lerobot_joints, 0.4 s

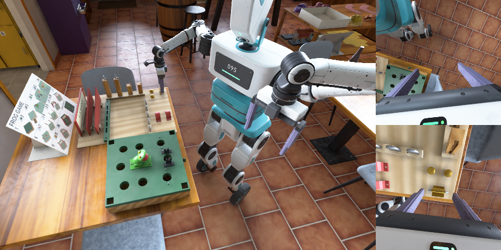R joints 101 129 -120 119 -107 75 22, 162 -542 65, 0 0 -100, -47 -88 0, 94. L joints -6 125 35 116 -47 95 -139, 319 304 418, 0 0 -100, 0 100 0, 128. Torso joints 387. Base. Camera 807 465 939, -46 -51 -73, -76 65 2
{"right_j1.pos": 101.4, "right_j2.pos": 128.6, "right_j3.pos": -120.3, "right_j4.pos": 118.9, "right_j5.pos": -107.1, "right_j6.pos": 75.0, "right_j7.pos": 22.2, "right_grip.pos": 74, "left_j1.pos": -6.1, "left_j2.pos": 124.7, "left_j3.pos": 35.3, "left_j4.pos": 116.2, "left_j5.pos": -47.0, "left_j6.pos": 95.5, "left_j7.pos": -138.6, "left_grip.pos": 100, "t1.pos": 386.9, "forward.pos": 0.0, "left.pos": 0.0, "turn_left.pos": 0.0}

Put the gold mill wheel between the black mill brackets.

{"right_j1.pos": 101.5, "right_j2.pos": 128.0, "right_j3.pos": -122.6, "right_j4.pos": 118.0, "right_j5.pos": -108.1, "right_j6.pos": 72.8, "right_j7.pos": 22.6, "right_grip.pos": 74, "left_j1.pos": -6.2, "left_j2.pos": 124.8, "left_j3.pos": 35.3, "left_j4.pos": 116.1, "left_j5.pos": -47.0, "left_j6.pos": 95.5, "left_j7.pos": -138.6, "left_grip.pos": 100, "t1.pos": 386.9, "forward.pos": 0.0, "left.pos": 0.0, "turn_left.pos": 0.0}
